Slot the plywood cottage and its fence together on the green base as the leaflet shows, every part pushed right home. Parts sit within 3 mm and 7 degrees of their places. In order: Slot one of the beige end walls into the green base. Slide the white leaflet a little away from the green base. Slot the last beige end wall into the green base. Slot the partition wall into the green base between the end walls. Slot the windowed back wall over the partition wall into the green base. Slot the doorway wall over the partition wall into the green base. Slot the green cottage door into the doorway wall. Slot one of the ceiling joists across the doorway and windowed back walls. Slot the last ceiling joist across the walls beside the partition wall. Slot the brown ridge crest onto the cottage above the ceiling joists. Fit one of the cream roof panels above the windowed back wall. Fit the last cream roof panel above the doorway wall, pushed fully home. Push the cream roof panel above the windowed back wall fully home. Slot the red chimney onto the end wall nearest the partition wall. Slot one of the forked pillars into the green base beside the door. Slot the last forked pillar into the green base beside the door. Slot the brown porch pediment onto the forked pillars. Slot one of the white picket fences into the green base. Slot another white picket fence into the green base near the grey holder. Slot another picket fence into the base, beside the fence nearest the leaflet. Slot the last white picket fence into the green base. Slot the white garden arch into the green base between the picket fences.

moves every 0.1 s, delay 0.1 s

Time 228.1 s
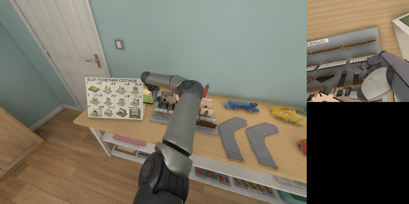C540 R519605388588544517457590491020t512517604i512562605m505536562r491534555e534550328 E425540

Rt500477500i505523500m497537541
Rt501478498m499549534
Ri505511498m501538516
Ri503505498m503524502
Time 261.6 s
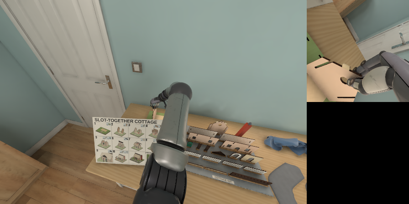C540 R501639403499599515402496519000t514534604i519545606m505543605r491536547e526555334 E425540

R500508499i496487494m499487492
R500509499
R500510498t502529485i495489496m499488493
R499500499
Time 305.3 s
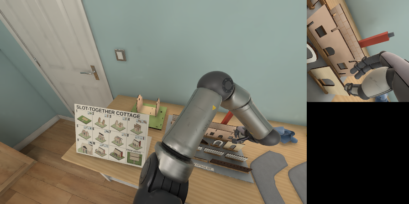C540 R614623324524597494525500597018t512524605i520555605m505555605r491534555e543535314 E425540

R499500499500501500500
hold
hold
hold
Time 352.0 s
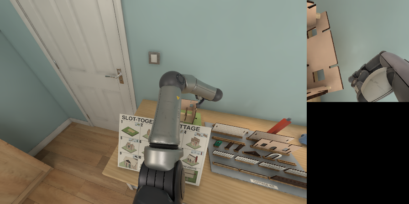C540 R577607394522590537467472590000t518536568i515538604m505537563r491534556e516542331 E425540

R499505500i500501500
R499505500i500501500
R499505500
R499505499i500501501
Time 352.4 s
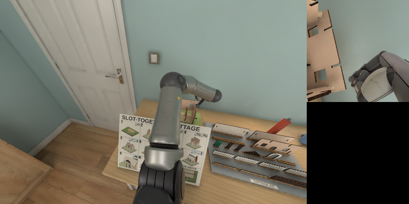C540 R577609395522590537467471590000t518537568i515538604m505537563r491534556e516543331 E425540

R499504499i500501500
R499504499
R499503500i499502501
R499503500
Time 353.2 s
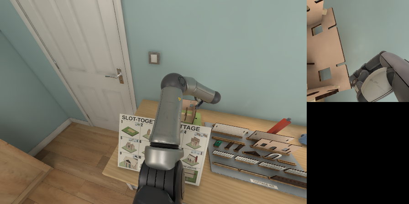C540 R577612395522590537467471590000t518537568i514540605m505537563r491534556e517544332 E425540

R500506500i500502501
R500507500i499503501
R499508500
R499504500i500497499
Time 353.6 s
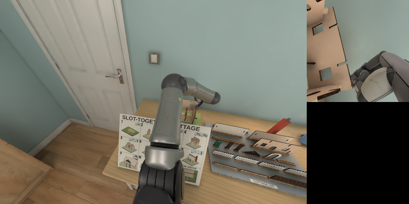C540 R577613395522590537467472590000t518537568i514544606m505537563r491534556e518545332 E425540

R499502498i501497499
R499502498
R499504498i501497499
R499505498i500497499
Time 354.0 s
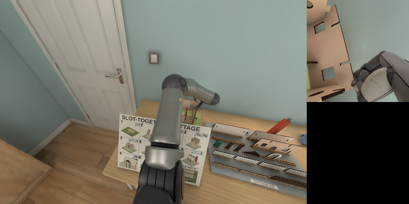C540 R577614396522590537467471590000t518537568i514542605m505537563r491534556e518546332 E425540

R499505498i500497499e499507503
R499505498499500500500i500496499e500507503
R499506498
R499507498i501495498
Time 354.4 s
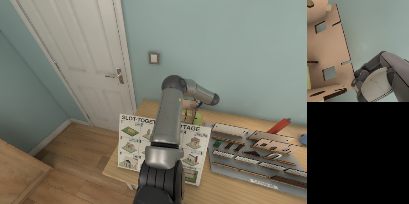C540 R577615396522590537467471590000t518537568i514542605m505537563r491534556e518547333 E425540

R499506498
hold
Ri500497499
hold
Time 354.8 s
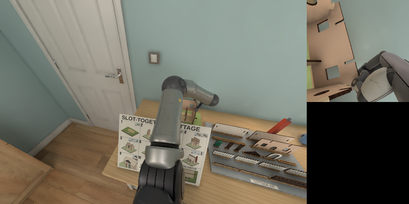C540 R577617396522590536467472590000t518537568i514541605m505537563r491534556e518548333 E425540

hold
R499499498
R499497497i501495498
R499495497
R499494497i501495498
R499492496
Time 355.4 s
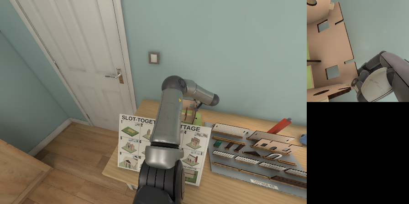C540 R577616395522591536467472590000t518537568i514541605m505537563r491534556e518547332 E425540

R499491496
R498491496i501493497
R499491497i500496499
R499491497i501492497
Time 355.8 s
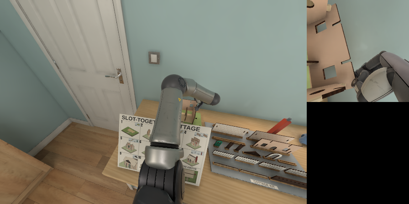C540 R577614395522591536467472590000t518537568i514541604m505537563r491534556e518546332 E425540

R499491497i501495498
R499492497i501493497
R499492497501500500500i501492497
R499493497
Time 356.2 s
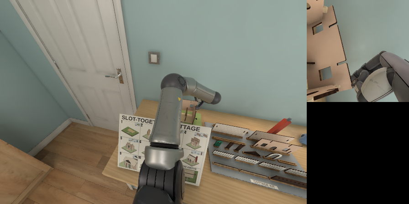C540 R577612394522591536467472590000t518537568i515538604m505537563r491534556e517545332 E425540

hold
R498499498i501495497
R499501499i500498499
R499503500i500500499
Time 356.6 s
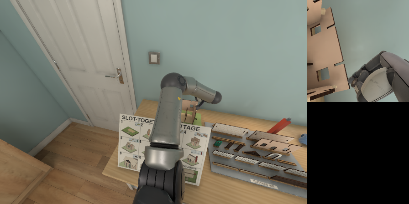C540 R577611394522590537467471590000t518536568i516533602m505537563r491534556e517544332 E425540

R499503500i500500499
R499504499i500501500
R499505499
R499506499i500499500
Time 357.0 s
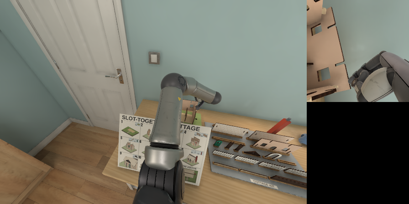C540 R577611394522590537467471590000t518537568i516534601m505537563r491534556e517544332 E425540

R499506500
R498507500
R498508500i500497499
R499509499
R499511499
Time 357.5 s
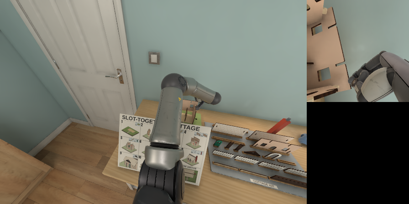C540 R577612395522590538467471590000t518537568i516534602m505537563r491534556e518545332 E425540

R499512499
R499513500i500498499
R499514500i500499499
R499515500
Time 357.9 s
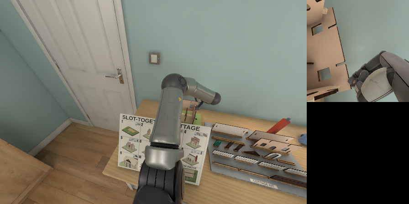C540 R577612395523590538466470589000t518537568i516533602m505537563r491534556e518545333 E425540

R500517500
R500518500i500500501
R500519500
R500501502500500500500i500499500
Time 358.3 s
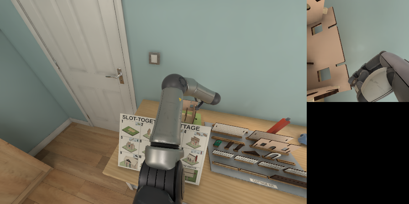C540 R577612396523589538466470589000t518537568i516533601m505537563r491534556e518545333 E425540

hold
Ri500501500
Ri500501500
hold
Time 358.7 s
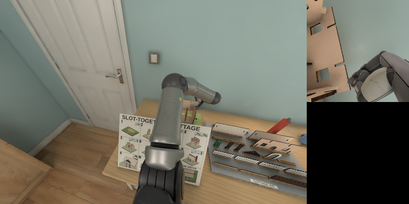C540 R577612395523590538466470589000t518537568i516531601m505537563r491534556e518544332 E425540

Ri499503502
R499500500i499503502
R499495499499500500500
R498491499497497500500i499504501
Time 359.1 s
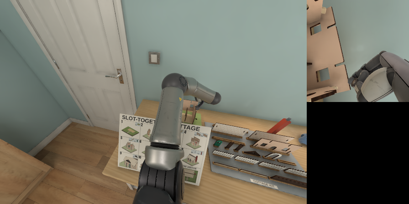C540 R577612395523589538466470589000t518537568i516533602m505537563r491534556e518544332 E425540

R498491497494492500500i499504501
R496492494490487499500i499503501
R496496491486484499500i499504501e505513505
R495497491485482499500
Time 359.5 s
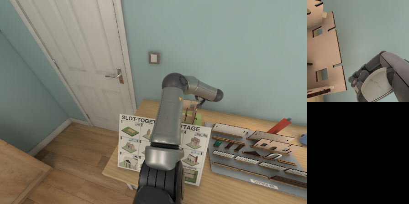C540 R577609394520592534460476588000t518536568i515537604m505537563r491534556e518544331 E425540

R495499491484482500500i500501501
R495499492485481500500
R495499491485482500500
R495499491485481499500i500502501
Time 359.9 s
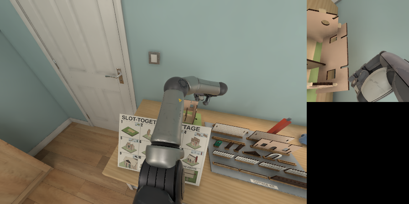C540 R575609391515597521441492580000t518537568i515539604m505537563r491534556e521549333 E425540

R495499492485482499500
R495499492485482499500
R494500492485483500500
R494500493486484500500
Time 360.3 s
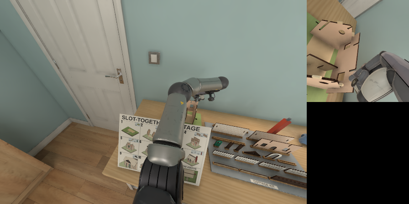C540 R574609388513599506425506566000t518537568i515541605m505537563r491534556e526555333 E425540

R494500494489487500500
R495500495492490500500
hold
hold
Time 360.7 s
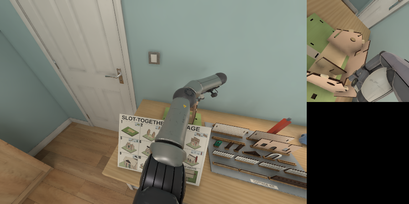C540 R572609386513599494415514551000t518537568i515541605m505537563r491534556e531561333 E425540

R498499498
hold
hold
hold
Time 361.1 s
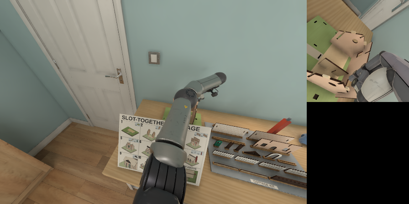C540 R572609385513599493414515549000t518537568i515541605m505537563r491534556e532561333 E425540

R498501499
R498503499
R498505499
R498505499
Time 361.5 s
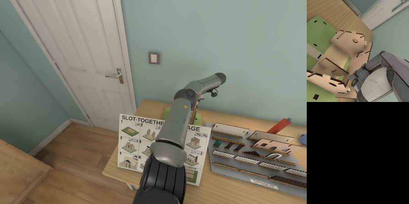C540 R572610385513599493414515549000t518537568i515541605m505537563r491534556e532561333 E425540

R498505499
R498505498
R497505498500499500500
R497505498
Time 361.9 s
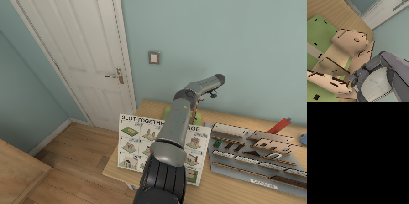C540 R572612385513599493414515549000t518537568i515541605m505537563r491534556e531562333 E425540

R497505499
R498506499
R499505499
R500505498
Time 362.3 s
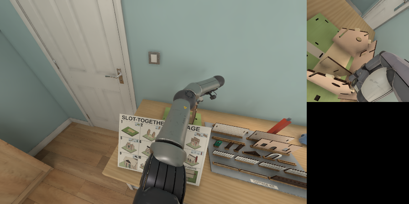C540 R572614385513599493414515548000t518537568i515541605m505537563r491534556e531563333 E425540

R501503498
R502502497
R503500497
R503499497
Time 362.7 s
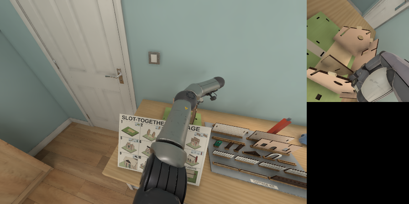C540 R573616385512599493414514548000t518537568i515541605m505537563r491534556e532564333 E425540

R502499498
R502499498
R501499498
R501499497
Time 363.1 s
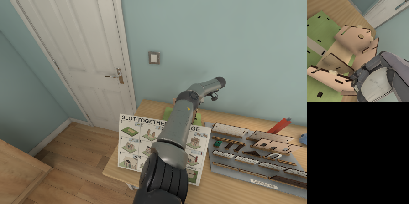C540 R574616385513599493414515548000t518537568i515541605m505537563r491534556e534563332 E425540

hold
R500499498
hold
hold
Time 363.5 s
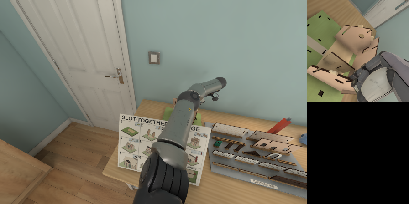C540 R575616384513599493414515548000t518537568i515541605m505537563r491534556e535563331 E425540

hold
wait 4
R497499498
hold
hold
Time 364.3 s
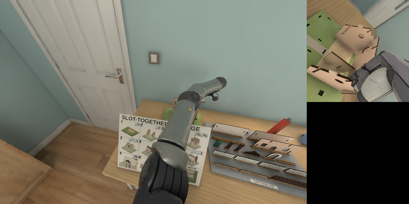C540 R575616384513599493414515548000t518537568i515541605m505537563r491534556e535563331 E425540

hold
hold
R496495499
R494491500
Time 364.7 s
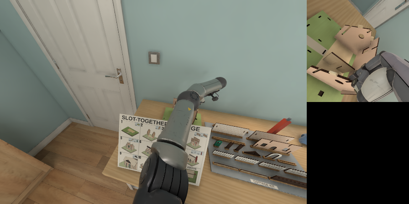C540 R575616384513599493414514548000t518537568i515541605m505537563r491534556e535563332 E425540

R493485500
R493481501501501501500
R491483505505503505500
R488489509510506509500
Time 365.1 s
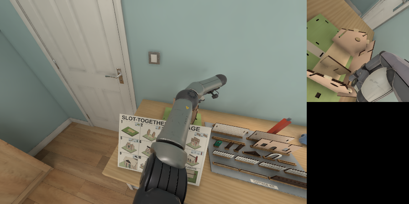C540 R573611385512599493414514549000t518537568i515541605m505537563r491534556e533562332 E425540

R486495512513507512500
R485499514515508513500
R485500514515508513500
R485500514515509514500
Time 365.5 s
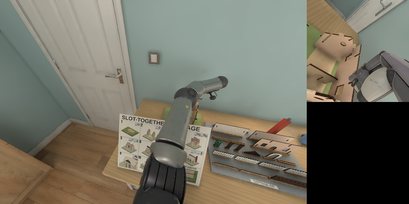C540 R569609390498600508418494557000t518537568i515541605m505537563r491534556e532560332 E425540

R486500513515508513500
R487500512514508512500e497497501
R489500510512506510500
R491501508509505508500
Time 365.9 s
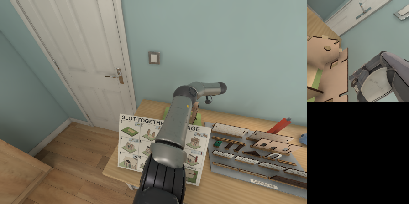C540 R564609395485595526426472561000t518537568i515541605m505537563r491534556e530558332 E425540

hold
R496499501
hold
hold
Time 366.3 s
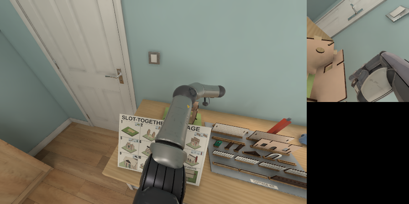C540 R562610397480593532430464562000t518537568i515541605m505537563r491534556e530557332 E425540

hold
R499500499
R500501499
R501503500501500501500
R501504500
R499505500
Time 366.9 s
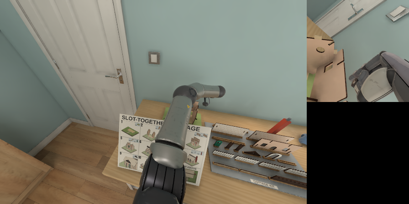C540 R563610397480593532430464562000t518537568i515541605m505537563r491534556e530558332 E425540

R499504499
R498503499
R499502499
R499503499
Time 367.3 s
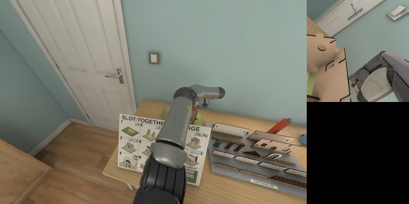C540 R563612398479592533430463561000t518537568i515541605m505537563r491534556e531559333 E425540

R499503499
R498504499
R498505500
R498506500
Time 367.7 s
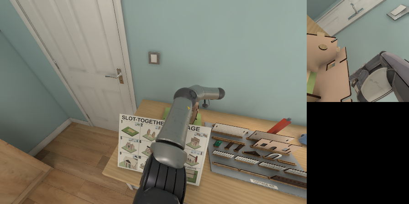C540 R563613398479592533430463561000t518537568i515540605m505537563r491534556e531560333 E425540

R498507500i499500500
R498508500
R498509500
R499509500
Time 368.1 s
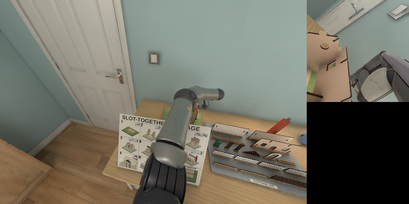C540 R563614398479592533430463561000t518537568i514541605m505537563r491534556e532562333 E425540

R499508500
R499507499
R498508499
R498510499
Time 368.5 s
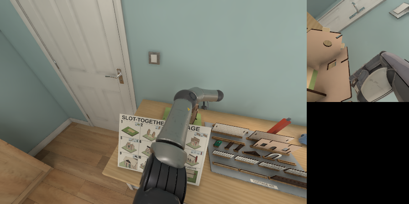C540 R563617398479592533430463561000t518537568i514541605m505537563r491534556e532563333 E425540

R498509499
R498510499i500499499
R498509500
R498510500i500498499
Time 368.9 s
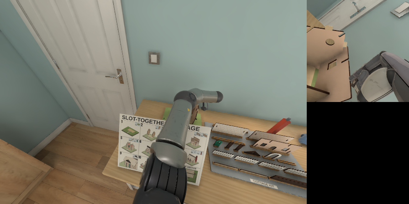C540 R563619398479592533430462561000t518537568i514541605m505537563r491534556e532564334 E425540

R498509500i499502501
R497507499i500500501
R497506499i499502501
R497506499i499500500
